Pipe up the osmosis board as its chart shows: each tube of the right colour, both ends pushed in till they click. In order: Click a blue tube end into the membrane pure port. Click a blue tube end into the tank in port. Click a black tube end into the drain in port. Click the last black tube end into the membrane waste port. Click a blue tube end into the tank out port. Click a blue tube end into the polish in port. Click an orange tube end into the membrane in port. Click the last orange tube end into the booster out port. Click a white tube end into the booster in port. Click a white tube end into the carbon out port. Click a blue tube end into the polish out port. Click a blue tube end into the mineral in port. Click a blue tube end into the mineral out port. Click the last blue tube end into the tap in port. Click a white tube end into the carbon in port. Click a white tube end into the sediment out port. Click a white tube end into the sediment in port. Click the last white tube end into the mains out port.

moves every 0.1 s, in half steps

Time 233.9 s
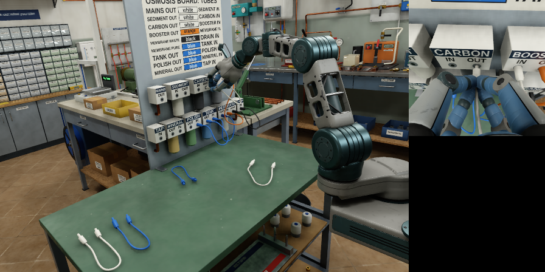C520 R506560564441560554579557523002t500490658i509500659m500511659r486500659e575526466

R488502510
R487502512
R484504514
R483502513
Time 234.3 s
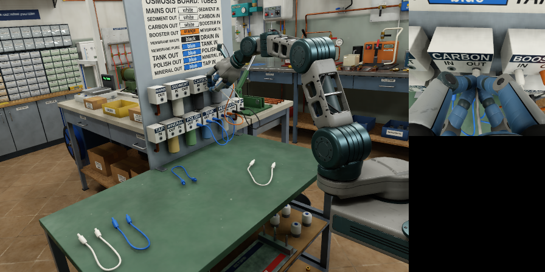C520 R504560566441560554579557523002t500490658i509500659m500511659r486500659e574526468

R484502514
R485502512
R485504512
hold
hold
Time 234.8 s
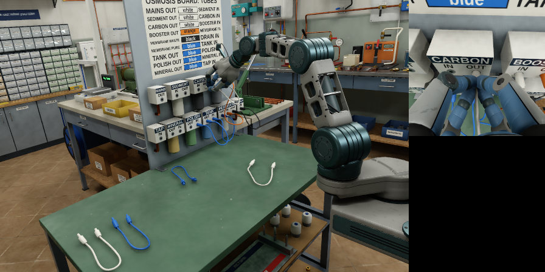C520 R504560566442561554579556522003t500490658i509500659m500512659r486500658e574527469

R492504504t500503498i491500495m500490495r509500496
R499504497t500493499i504500497m500502497r498500498
R505500491t500483500i517500498m500516499r486500499
R512492485t500485500i521500499m500520499r482500500
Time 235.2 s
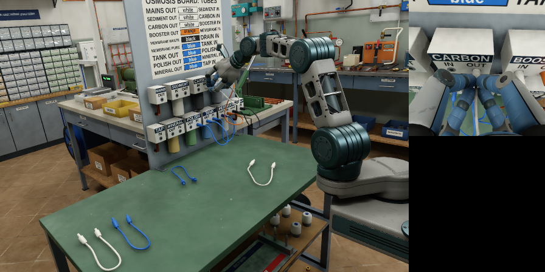C520 R504560565441560554579557523013t500483657i513500658m500515658r483500657e575526467

R522478474t500485500i519500500m500519499r484500500
R531466467t500492500m500510499r491500500
R529462460r497500500
R523468449500504500500
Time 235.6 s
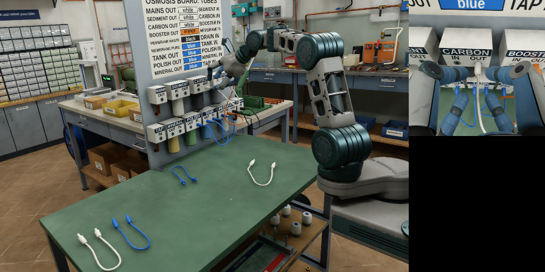C520 R510554559441560554579557523045t500469657i532500658m500532657r468500658e578523460

R511470428498512506500
R497472408496518511500m500499500
R480488397491522512500
R465510396488522510500
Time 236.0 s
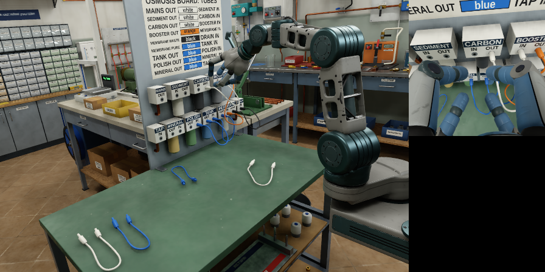C520 R510549541443557559577563513045t500468657i532500658m500532657r468500658e582519441

R454536403483520507500
R451558412482518504500
R448576426484516498500
R448584437485514495500
